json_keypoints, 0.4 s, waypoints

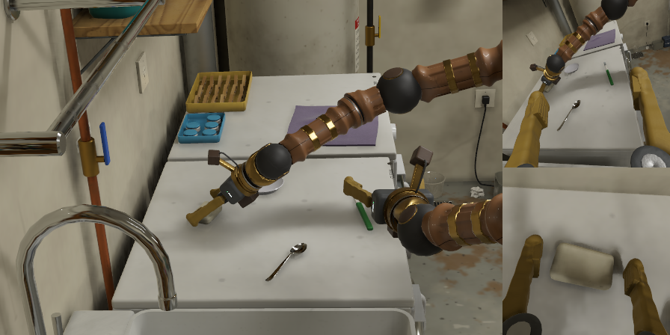R 760 -211 25, 74 -26 -62, -32 -95 0, 99. L 407 127 239, 19 -97 -17, -98 -17 -10, 100. Camera 497 1319 849, 9 -90 -43, -100 -8 -6
{"right": {"points": [671.2, -180.7, 99.0, 779.8, -155.0, 24.8, 741.1, -267.9, 25.1]}, "left": {"points": [384.4, 243.6, 259.2, 348.1, 117.1, 233.1, 465.7, 137.8, 244.8]}}

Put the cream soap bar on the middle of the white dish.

{"right": {"points": [670.7, -179.6, 98.7, 773.9, -171.1, 24.8, 746.1, -250.9, 25.2]}, "left": {"points": [384.2, 243.4, 259.4, 348.0, 116.9, 233.1, 465.6, 137.8, 244.8]}}
